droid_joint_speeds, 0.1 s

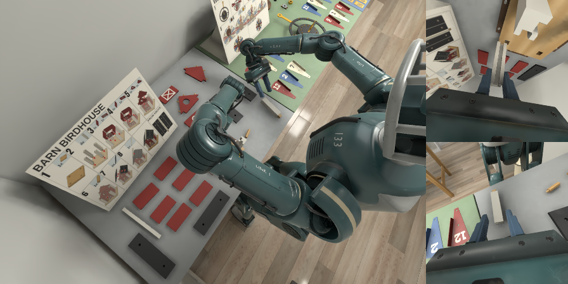R joints 85 17 -109 56 -51 112 -140, 422 -141 69, -79 1 -62, 2 100 -1, 39. L joints 119 27 -130 108 -80 95 -7, 409 249 139, -9 59 -81, -97 -24 -6, 23. Torso joints 404. Base. Camera 213 465 819, 22 -32 -92, -66 -75 10

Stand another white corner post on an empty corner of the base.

[0.00, 0.00, 0.00, 0.01, 0.00, 0.00, 0.01, 0.65, -0.05, 0.04, -0.05, 0.07, -0.02, -0.01, -0.03, 1.00, 0.000, 0.000, 0.000, 0.00]
